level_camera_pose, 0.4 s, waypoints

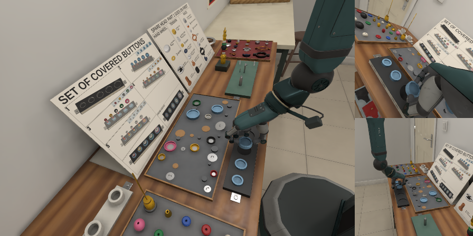R 149 438 333, -3 100 -7, -99 -2 10, 21, tips 16 22 106, 17 71 108, 6 44 67. Camera 474, -8 68 73, 99 12 0
R537610333497600493401498510021t500500500i500500500m500500500

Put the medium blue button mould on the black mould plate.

R537610333497600493401498510017t500502499i500497499
